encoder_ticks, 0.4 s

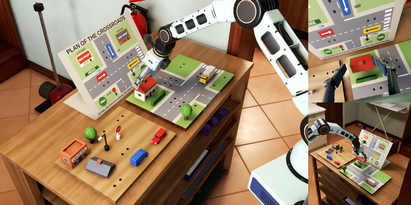R joints -3 51 13 78 -7 26 -11, 725 167 110, 40 19 -90, 42 -91 0, 98. Torso joints 435. Camera -303 675 985, 66 -35 -66, -48 -88 -2
2014,2633,2198,2933,1969,2349,1928,98,435

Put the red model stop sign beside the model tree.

1895,2542,2149,3023,1964,2357,2041,52,435
